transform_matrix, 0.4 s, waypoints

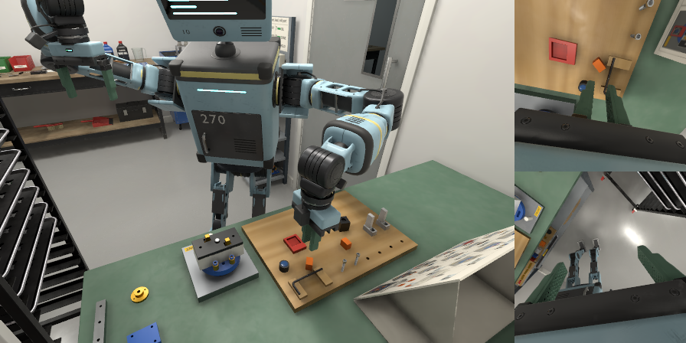R 410 -257 410, 0 0 -100, 0 -100 0, 110. L 537 331 122, 1 0 -100, 79 61 0, 19. Base. Camera 1008 296 603, -83 -16 -53, -19 98 0
right matrix: 1.000 0.000 0.003 0.410 0.000 -1.000 0.001 -0.257 0.003 -0.001 -1.000 0.410; gripper: 0.110
left matrix: -0.609 0.793 0.006 0.537 0.793 0.609 -0.005 0.331 -0.007 0.001 -1.000 0.122; gripper: 0.019
base: 0.000 0.000 0.000

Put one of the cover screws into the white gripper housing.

left matrix: -0.609 0.793 0.010 0.528 0.793 0.609 0.002 0.413 -0.005 0.009 -1.000 0.095
